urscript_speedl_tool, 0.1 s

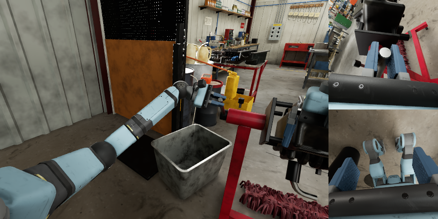R 287 188 247, 0 100 0, 77 0 -64, 94. L 232 248 629, 94 19 -29, -31 81 -49, 19. Camera 1221, 0 41 91, 100 0 0

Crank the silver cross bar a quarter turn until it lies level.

speedl(in_tool([0.000, 0.000, 0.000, 0.00, 0.00, 0.00]), a=5) # right
rq_move(0) # right
speedl(in_tool([-0.002, 0.156, 0.023, -0.06, -0.07, 0.67]), a=5) # left
rq_move(255) # left
